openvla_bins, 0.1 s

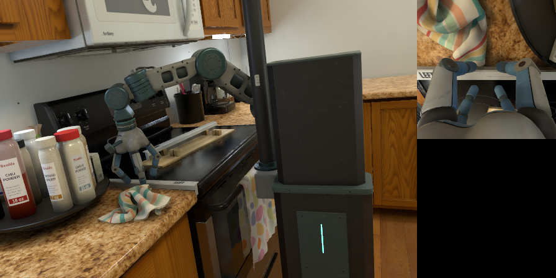R -220 116 1084, 18 93 32, -35 -25 90, 62, tips 0 -41 158, 40 0 157, 0 40 157, -40 0 158. Base. Camera 1297, -14 -96 -24

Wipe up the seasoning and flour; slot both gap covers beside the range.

130 125 120 121 129 130 99 128 128 128 128 128 128 128 128 128 128 128 128 128 128 128
